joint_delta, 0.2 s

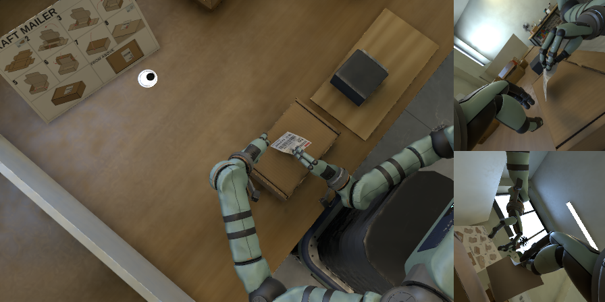R joints 23 8 -65 93 66 80 -125, 444 41 150, 95 -11 -29, 30 27 91, 0, tips 12 38 103, 19 40 104, 5 43 104. L joints 50 40 -36 82 116 -77 -34, 527 105 144, 5 -21 -98, -7 97 -21, 27, tips 13 -20 104, 17 -59 105, 4 -59 105. Torso joints 255. Base. Camera 417 379 1422, 13 -17 -98, -77 -64 0

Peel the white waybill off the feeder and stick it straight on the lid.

R512538505554605435463501t510521489i497485492m499490494 L500500500500500500500499t500500500i500501500m500500500 B500500500
